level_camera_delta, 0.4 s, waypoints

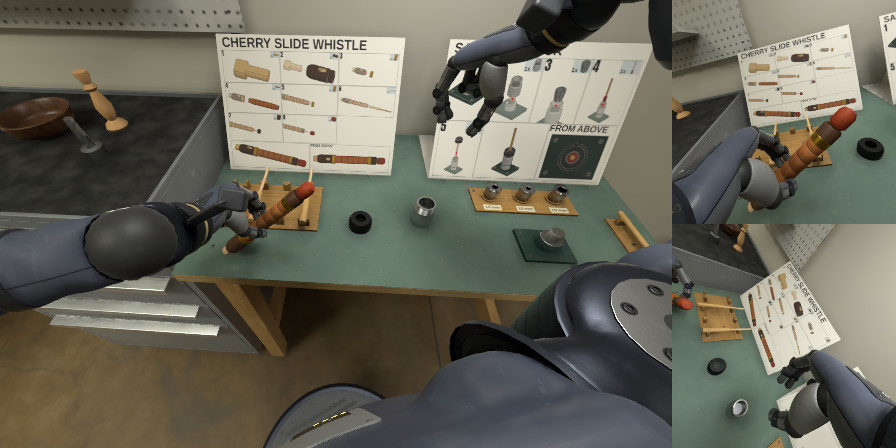R 190 229 384, 5 100 0, -57 3 82, 36, tips 15 22 125, 23 72 125, 6 73 125, -10 40 66, -21 40 59. L -135 376 297, 38 90 22, 22 14 -96, 20, tips 15 -29 124, 24 -64 125, 7 -64 125, -10 -43 56, -22 -42 51. Base. Camera 1336, 0 79 62, 100 0 0

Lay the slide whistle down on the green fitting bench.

R501500500500500500499t500500500i500500500m501499500r500500500l500500499 L502529502489513540486t501490498i499504499m500505498r500500500l501501501 B500500500
